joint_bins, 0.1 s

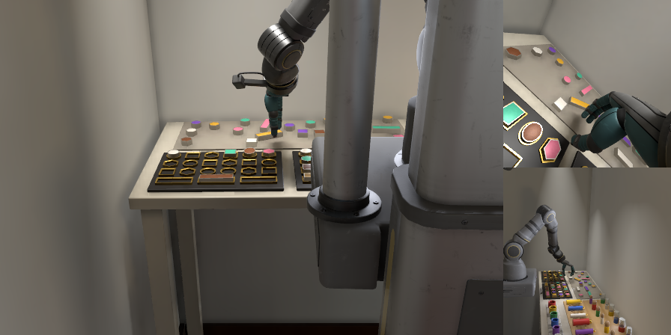R joints -7 36 43 124 80 -45 -55, 390 257 56, 0 0 -100, 100 1 0, 32, tips 12 17 104, 18 62 106, 4 62 106. Torso joints 501. Base. Camera -618 224 430, 91 7 -42, 7 -100 -2

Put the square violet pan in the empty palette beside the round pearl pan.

134 130 123 122 128 135 119 103 128 128 128 128 128 128 128 128 128 128 128 128 128
